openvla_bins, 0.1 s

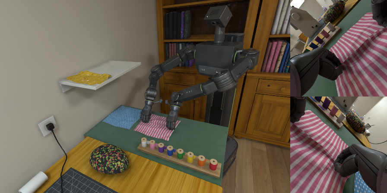R 23 176 1124, 8 90 44, -49 41 -76, 1, tips 14 38 98, 17 48 102, 3 54 102, -10 59 102, -23 61 92. L 166 202 1042, 8 89 44, 52 -41 74, 0, tips 14 -39 98, 17 -50 102, 3 -52 102, -11 -58 102, -23 -59 92. Base. Camera 673, -9 -89 -45

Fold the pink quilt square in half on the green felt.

128 127 128 128 128 128 123 128 125 128 128 130 128 128 129 128 128 128 128 128 128 128 128 127 128 128 128 128 0 127 134 130 129 126 130 128 127 129 128 129 128 128 129 128 128 128 128
